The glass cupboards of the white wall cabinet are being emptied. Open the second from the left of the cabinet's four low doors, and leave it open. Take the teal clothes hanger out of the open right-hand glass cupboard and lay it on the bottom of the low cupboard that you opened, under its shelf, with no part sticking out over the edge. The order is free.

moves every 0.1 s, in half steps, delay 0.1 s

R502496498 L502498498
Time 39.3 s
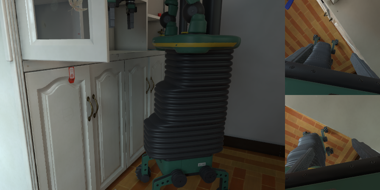C513 R480474661500600500480500598110e551384636 L456476588500600500480500598110e525395553

hold
Le494502487
Le491502479
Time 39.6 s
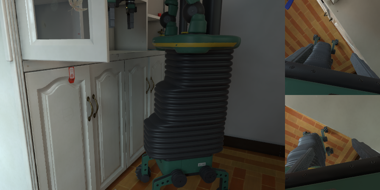C513 R480474661500600500480500598110e551384637 L456476588500600500480500598110e525395553

Le490504481
hold
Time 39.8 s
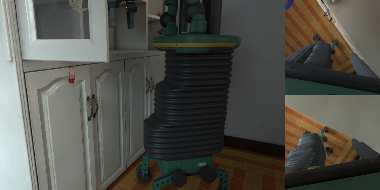C513 R480474661500600500480500598110e551384637 L456476588500600500480500598110e524395551

hold
hold
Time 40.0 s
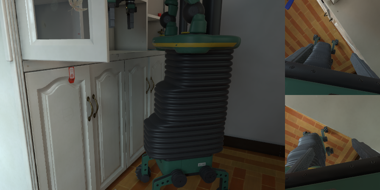C513 R480474661500600500480500598110e551384637 L456476588500600500480500598110e523395550

B499500499
B492498492
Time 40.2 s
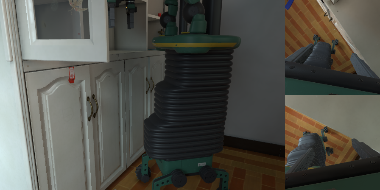C513 R480474661500600500480500598110e552384637 L456476588500600500480500598110e523395550

L504496499 B480496482
B468494471
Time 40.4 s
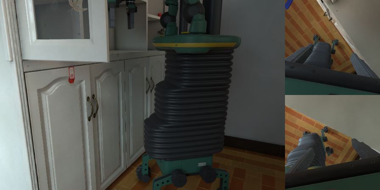C513 R483474663501600500482500598110e557384639 L457477590501600500481500598110e526395553

R515496506 B458493461
B450491453
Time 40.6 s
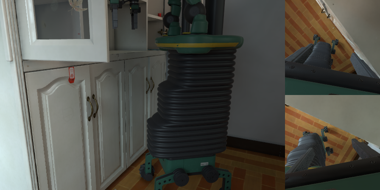C513 R490474667501600500485500599110e562384640 L462477596501600500485500599110e529395555

B443491447
B439490443
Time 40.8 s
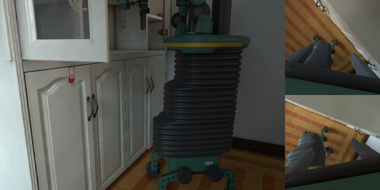C513 R513474680500600500494500600110e584384647 L478476612500600500494500600110e542395566

B438490442
B439491443
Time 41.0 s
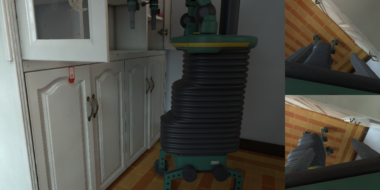C513 R528474688500600499501501600110e593384649 L489476622500600500501500600110e547395570

B443492447
B450492453
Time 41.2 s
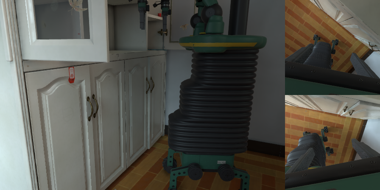C513 R550474697500600499510501600110e611384652 L505476634500600499510500600110e558395577

B459493461
B469494471
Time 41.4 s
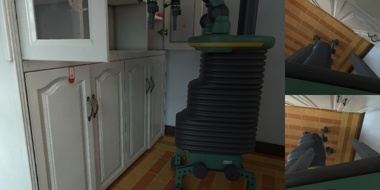C513 R569474701500600499517501599110e626384652 L520476643500600500517500599110e568395582

B481496482
hold
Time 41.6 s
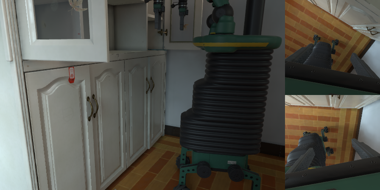C513 R581474704500600500522500598110e636384652 L529476647500600500522500598110e574395585

hold
B500500500
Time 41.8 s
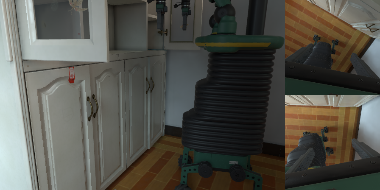C513 R585474704499600500523501597110e638384652 L532476649499600500523500597110e576395585

R498502498 L498502498
R508512499e498516502 L508510499e500516502
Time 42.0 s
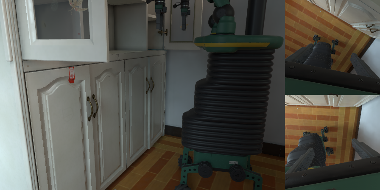C513 R583474704500600500523500597110e638384652 L530476649500600500523500597110e576395585

R508526499e500532500 L508526499e500532502
R502540498e500542500 L502540498e500542502
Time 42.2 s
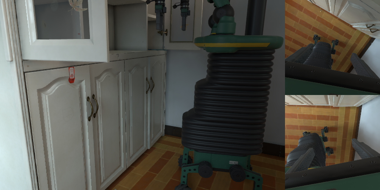C513 R584476704500600500523500597110e638385653 L531478649500600500523500597110e576396586

R498550498e498542502 L498550498e498544502
R500550498e498542502 L500550498e498544502
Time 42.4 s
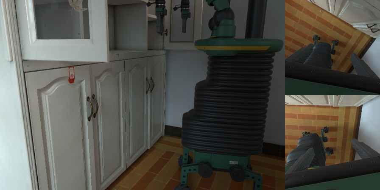C513 R584482704500600500523500597110e638391653 L531484649500600500523500597110e576403586

R502540498e500542500 L502542498e500542500
R502534496e500542500 L504536497e500542500
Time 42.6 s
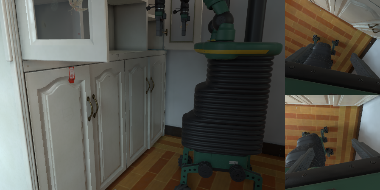C513 R584486704500600500523500597110e637394653 L531488649500600500523500597110e576406586

R502538496e500542500 L502538496e500542500
R500538498e500542500 L500538496e500542500
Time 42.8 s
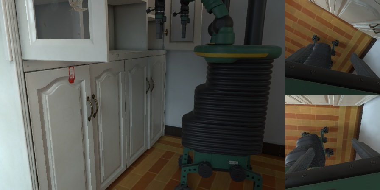C513 R584490704500600500523500597110e638398653 L531492649500600500523500597110e576410586

R500538498e500542500 L500538498e498544502
R500538498e500542500 L502538498e498544500
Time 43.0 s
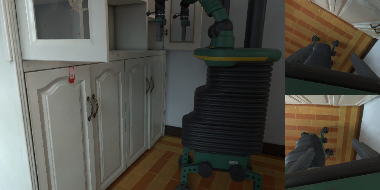C513 R584495704500600500523500597110e638403653 L531497649500600500523500597110e576415586

R502536496e500542500 L502536498e500542500
R502526498e502542498 L502528496e502540500
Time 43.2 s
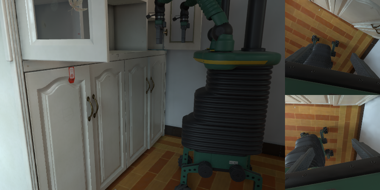C513 R583501704500600500523500597110e638410653 L531503649500600500523500597110e576422586

R502512498e502528498 Le502528500
L502502498
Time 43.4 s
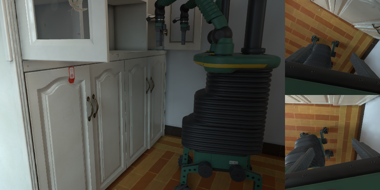C513 R584503704500600500523500597110e638413652 L531506649500600500523500597110e576425585

hold
hold
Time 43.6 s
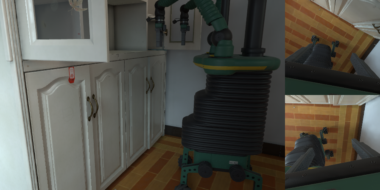C513 R584503704500600500523500597110e638413652 L531505649500600500523500597110e576425586

L500498498
R500498498500500500460 L500498496500500500460
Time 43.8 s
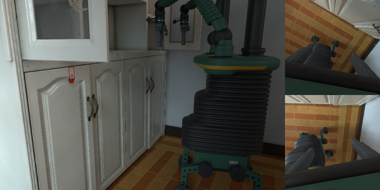C513 R584503704500600500523500597110e638413652 L531506649500600500523500597110e576425586

R497498506502500502460 L492506487501500504460
R494496519501500506460 L479520473501500506460
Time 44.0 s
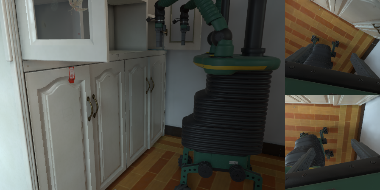C513 R583503705500600500523500597092e638413653 L530506648499600500523500597096e576425585

R488494535503502508460 L463536455503502510460
R482492546505502511467 L447548441504502515460
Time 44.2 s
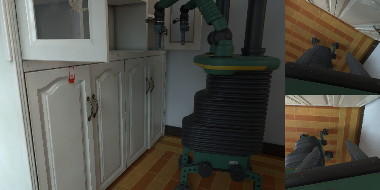C513 R582503709497600501524500597063e636413654 L526510644496600501523500597067e576424583

R477492556504502515500 L440554434506502517473
R474492565504502517500 L440556432506502519500
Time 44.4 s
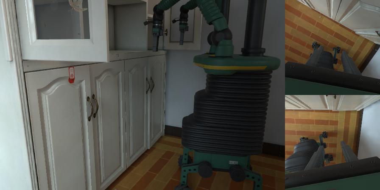C513 R580503713493600502524500597044e635413655 L521515639491600502524500597046e576423582

R475492569506504517500 L440556432504500519500
R475492569506504517500 L440558432504500519500
